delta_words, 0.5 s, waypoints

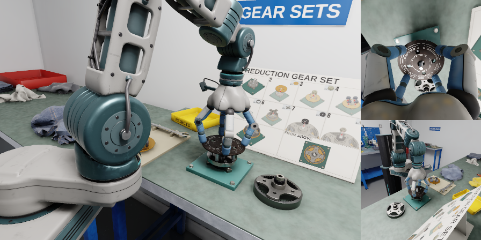R 134 274 573, 0 100 1, 100 0 -9, 97, tips 0 -58 157, 58 0 158, 0 58 158, -58 0 157. Base. Camera 371, 1 36 93, 100 -4 0

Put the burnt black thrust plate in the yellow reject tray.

R left 14 up 45 away 48 close 15t500518497i473500495m500473495r525500496 B500500500
